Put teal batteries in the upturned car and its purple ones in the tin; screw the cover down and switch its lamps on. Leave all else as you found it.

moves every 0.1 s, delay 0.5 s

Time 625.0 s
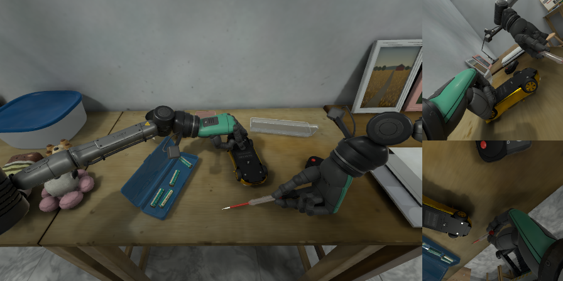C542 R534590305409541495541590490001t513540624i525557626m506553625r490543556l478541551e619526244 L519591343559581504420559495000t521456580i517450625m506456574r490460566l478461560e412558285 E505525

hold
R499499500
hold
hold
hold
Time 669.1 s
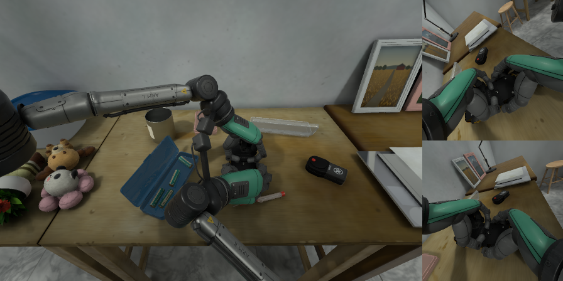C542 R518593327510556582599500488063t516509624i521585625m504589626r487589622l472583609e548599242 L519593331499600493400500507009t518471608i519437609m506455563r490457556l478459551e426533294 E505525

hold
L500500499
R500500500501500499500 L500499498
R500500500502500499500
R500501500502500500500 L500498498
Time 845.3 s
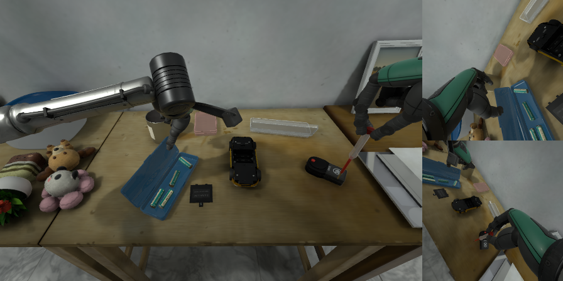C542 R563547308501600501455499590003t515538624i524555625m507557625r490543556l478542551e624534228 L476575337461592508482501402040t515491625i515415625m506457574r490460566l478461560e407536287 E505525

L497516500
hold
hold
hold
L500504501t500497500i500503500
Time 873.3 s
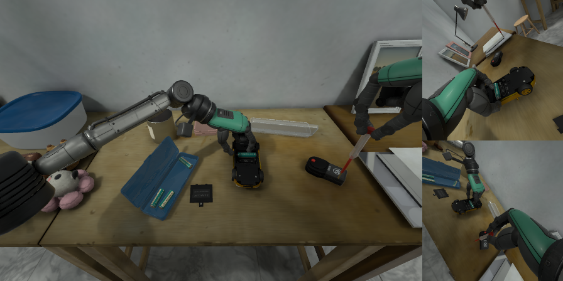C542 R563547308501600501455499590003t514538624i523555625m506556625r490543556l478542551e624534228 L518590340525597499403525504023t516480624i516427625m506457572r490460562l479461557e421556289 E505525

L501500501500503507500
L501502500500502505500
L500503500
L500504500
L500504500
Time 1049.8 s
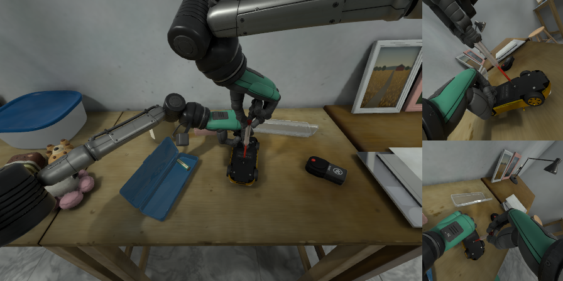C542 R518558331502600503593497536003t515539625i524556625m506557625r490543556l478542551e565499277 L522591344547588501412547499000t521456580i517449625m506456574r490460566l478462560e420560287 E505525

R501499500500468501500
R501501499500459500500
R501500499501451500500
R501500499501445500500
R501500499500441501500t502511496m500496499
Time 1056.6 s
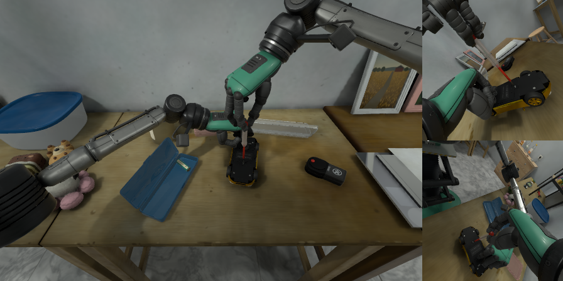C542 R517559331502600500408502461003t514538625i524556625m506557625r490543556l478542551e585527279 L522591345547588501412547499000t521456580i517450625m506456574r490460566l478462560e420560287 E505525

hold
R500501500500505501500
R499501500500512501500
R500501499500521500500
R500501499500528500500e525496484
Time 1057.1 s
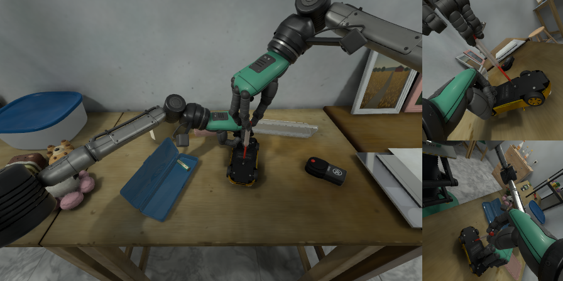C542 R519559331498600500408498461003t514538625i524556625m506557625r490543556l478542551e587528278 L522591345547588501412547499000t521456580i517450625m506456574r490460566l478462560e420560287 E505525

R500501499500537500500
R500501499500543500500
R499501498500549500500
R499501498500552501500e521482479
R498501498500553501500
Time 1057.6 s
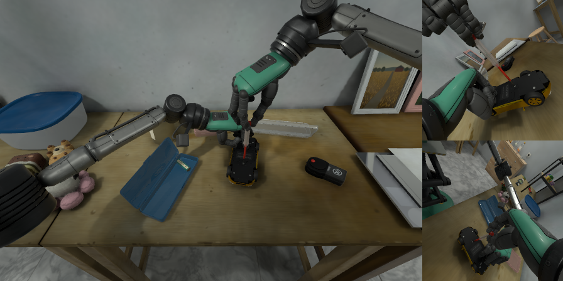C542 R519559331498600500403498476003t514538625i524556625m506557625r490543556l478542551e591528275 L522591345547588501412547499000t521456580i517450625m506456574r490460566l478462560e420560287 E505525

R498501499500552501500
R498501500500552500500
R498501500500553500500e483476508
R498501500500554500500
R498501501500555499500
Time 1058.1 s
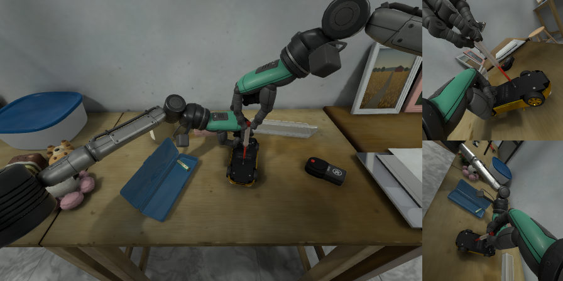C542 R519559331499600501413499549003t514538625i524555625m506557625r490543556l478542551e603523265 L522591345547588501412547499000t521456580i517450625m506456574r490460566l478462560e420560287 E505525

R499502502500555499500e457482523
R499501502500554499500
R499501501500552499500
R499501500499548499500e454490516
R499501500499542499500t502511496e457482508
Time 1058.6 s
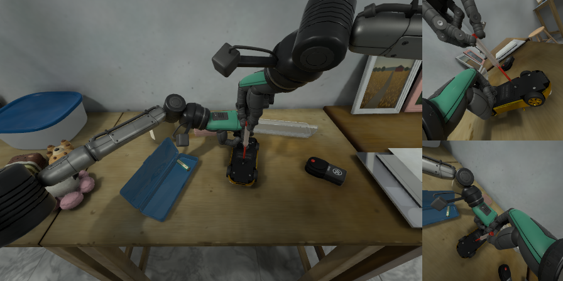C542 R518559331499600501485498599003t514538625i524555625m506557625r490543556l478542551e599512266 L522591345547588501412547499000t521456580i517450625m506456574r490460566l478462560e420560287 E505525

R500501500499535499500e462477501 Li499496500
R500501500499527499500e469480498
R500501500499519500500
R500501500500511500500
hold
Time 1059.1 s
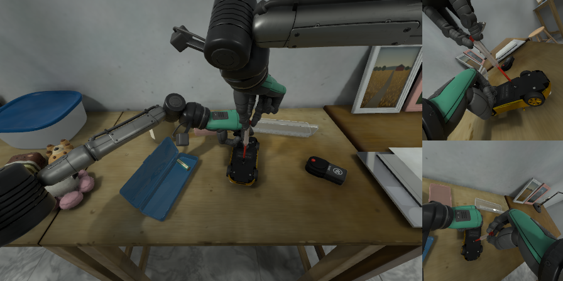C542 R518558331500600502569498572003t514538625i524555625m506557625r490543556l478542551e578505276 L522591344547588501412547499000t521456580i517450625m506456574r490460566l478462560e420560287 E505525

hold
hold
R499499500
R499498500499498500500
R500497500499493500500
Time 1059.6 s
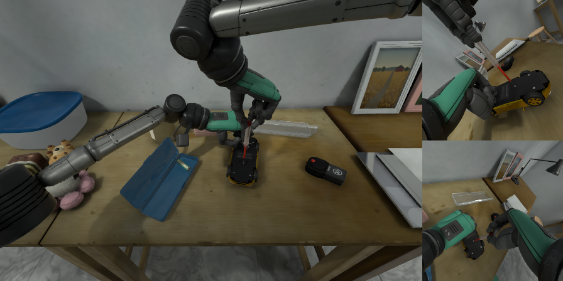C542 R518558331501600501593498537003t514538624i524555625m506557625r490543556l478542551e565499277 L522591345547588501412547499000t521456580i517449625m506456574r490460566l478462560e420560287 E505525

R500497500500486500500e511495495 Li500497500
R500498499500476500500
R501500499500468500500
R501500500500459501500e537497486
R501500500500452501500 Li499497500
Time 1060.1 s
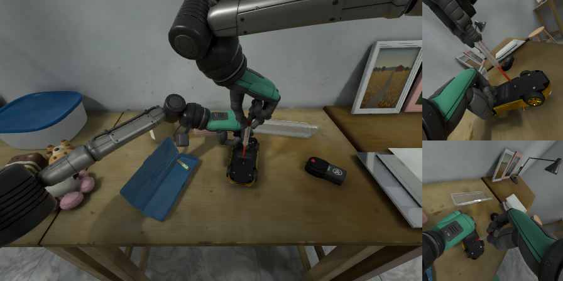C542 R518558331502600501593498537003t514538624i524555625m506557625r490543556l478542551e565498277 L522591345547588501412547499000t521456580i517449625m506456574r490460566l478462560e420560287 E505525

R501500499500445501500
R501500499500441501500e553516478
R502500499500440501500
R502499499501441501500
R502500500501444501500e532527486
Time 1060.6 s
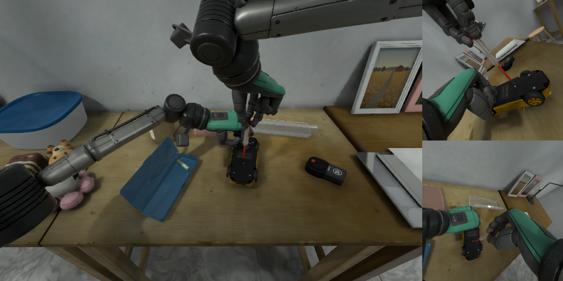C542 R518558331501600501568498573003t514538624i524555625m506557625r490543556l478542551e575497273 L522591345547588501412547499000t521456580i517449625m506456574r490460566l478462560e420560287 E505525

R502500502501448501500
R501500502500450501500
R501500502500450501500e502540512
R502500502500449501500
R502501501499448501500
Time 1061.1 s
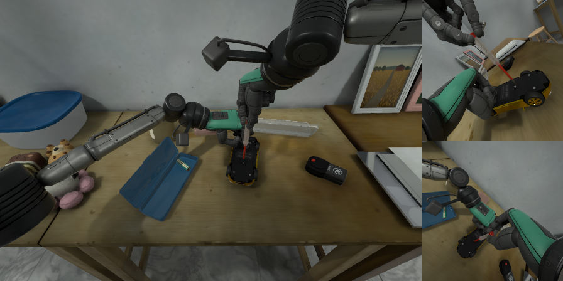C542 R518557330500600501475499597003t514538624i524555625m506557625r490543556l478542551e599505263 L522591344547588501412547499000t521456580i517450625m506456574r490460566l478462560e420560287 E505525

R501500501500449501500
R499501501500454501500
R499501501499461500500
R499500500499470500500
R500500500499479500500
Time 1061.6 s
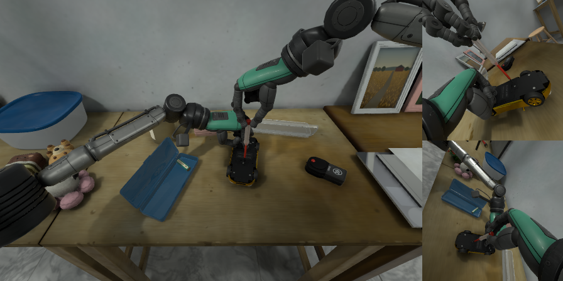C542 R519558331499600501409499542003t514538624i524555625m506557625r490543556l478542551e602521265 L522591344547588501412547499000t521456580i517450625m506456574r490460566l478462560e420560287 E505525

R500500500500489500500
R500500500
hold
hold
hold
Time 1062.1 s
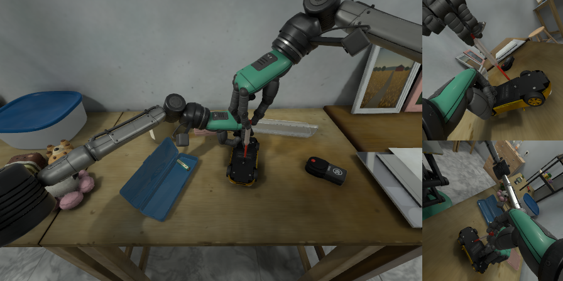C542 R519558331497600500405497470003t514538624i524555625m506557625r490543556l478542551e589527276 L522591344547588501412547499000t521456580i517450625m506456574r490460566l478462560e420560287 E505525

hold
R500500499
R500501499
hold
R500501500
R500502500
hold
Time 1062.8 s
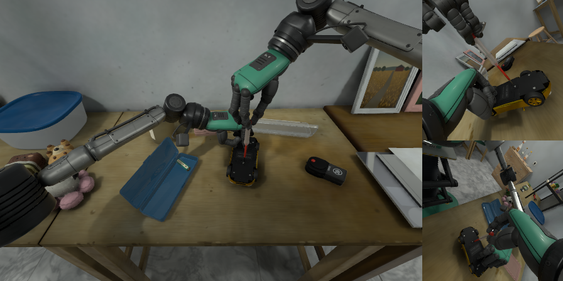C542 R519558331497600500408497461003t514538624i524555625m506557625r490543556l478542551e587527278 L522591344547588501412547499000t521456580i517450625m506456574r490460566l478462560e420560287 E505525

hold
R500500500
hold
R499499501
hold
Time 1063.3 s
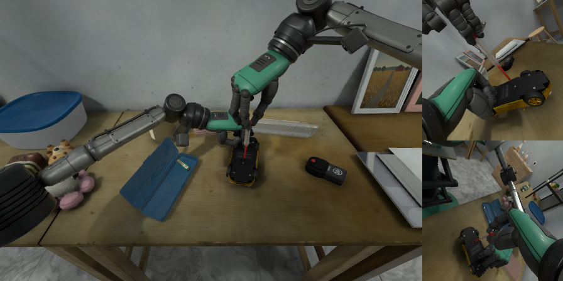C542 R519558331497600500408497461003t514538624i524555625m506557625r490543556l478542551e587527277 L522591344547588501412547499000t521456580i517450625m506456574r490460566l478462560e420560287 E505525

R499499501
hold
hold
R500499500
hold
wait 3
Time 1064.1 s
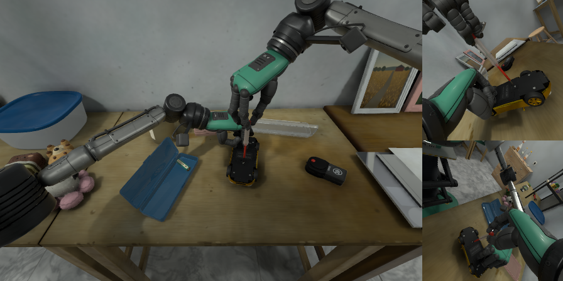C542 R519558331497600500408497461003t514538624i524555625m506557625r490543556l478542551e586527278 L522591344547588501412547499000t521456580i517450625m506456574r490460566l478462560e420560287 E505525

hold
R500501500
hold
R500501500
R500501500
R500502500 Li499496500
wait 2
R497502500500500497500
R494502499500500495500
R494502499500504495500
R496502500500507497500e502494499
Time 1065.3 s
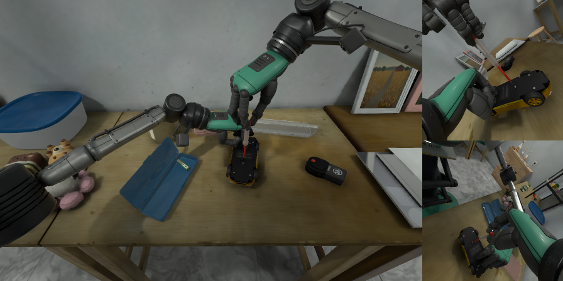C542 R518558331497600500408497461002t514539624i524555625m506557625r490543556l478542551e587527278 L522591345547588501412547499000t521456580i517450625m506456574r490460566l478462560e420560287 E505525

R498501500500505498500
R501501500500500500500
R509501501500498506500
R516502502499499512500
R515502502499501510500 Li500497500
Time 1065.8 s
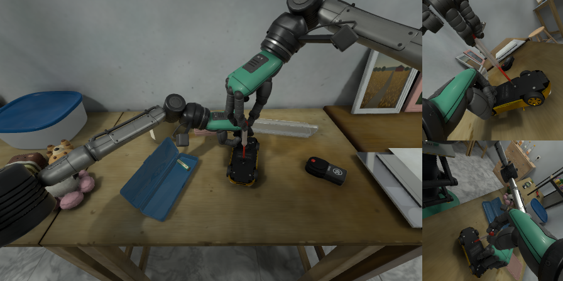C542 R517558331503600500407502464002t514539624i524555625m506557625r490543556l478542551e585526278 L522591345547588501412547499000t521456580i517449625m506456574r490460566l478462560e420560287 E505525

R507502501499500505500t503511497m500494497
R500502500500494501500
R499501500501488500500 Li499497500
Li499497500
R498502500500497499500
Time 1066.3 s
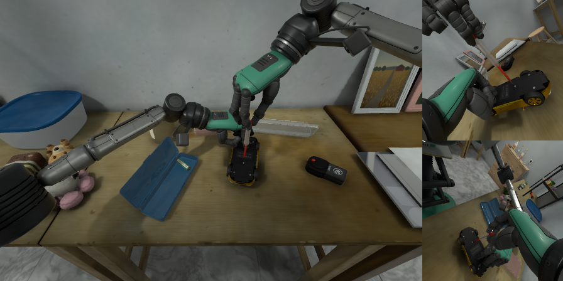C542 R520558331493600499406494465002t514539624i524555625m506557625r490543556l478542551e589527277 L522591344547588501412547499000t521456580i517449625m506456574r490460566l478462560e420560287 E505525

R491501499500500493500
R484501499501500488500
R486502499501500489500
R494502500
R500502500500502499500
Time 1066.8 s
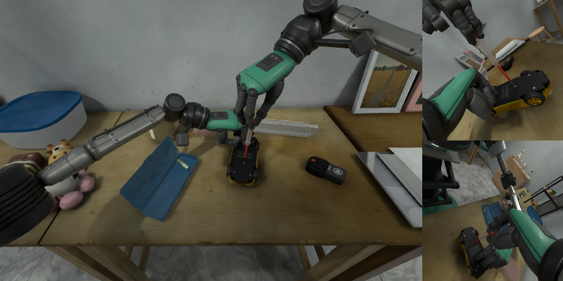C542 R521558331491600499410492456002t515538625i524556625m506556625r490543556l478542551e588529277 L522591344547588501412547499000t521456580i517450625m506456574r490460566l478462560e420560287 E505525

R502501500500504501500
R505501501500504504500
R508501501500502506500e512503495
R507501501500501505500t501511496m500496498
Li499497500
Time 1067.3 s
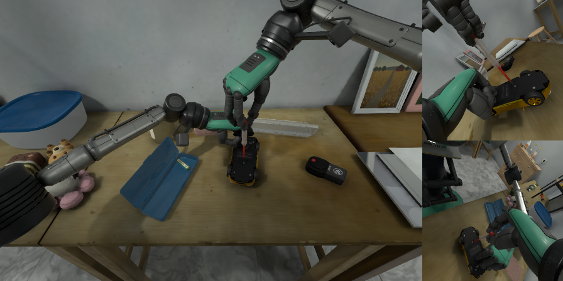C542 R517558331504600500410504457002t515538625i524556625m506556625r490543556l478542551e583526280 L522591344547588501412547499000t521456580i517449625m506456574r490460566l478462560e420560287 E505525

hold
Li499496500
hold
hold
R497501500499500498500
